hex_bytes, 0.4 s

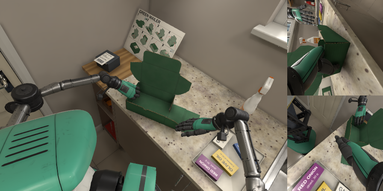R 275 700 349, 7 97 -22, -82 18 54, 30, tips 56 104 74, 26 144 96, 4 153 102, -18 144 97, -40 123 85. L -14 764 660, 36 76 54, -80 -4 60, 3, tips 17 -37 124, 23 -56 126, 4 -54 124, -12 -51 122, -27 -52 109. Base. Camera 1708, 4 76 65, 100 -5 0

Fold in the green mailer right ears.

8428A29587EC7F87C2B03800800800800800800800800800800800800800800800800800800800800800FFF8008008007FE7F980C80080080080680C7F8800800800800800800
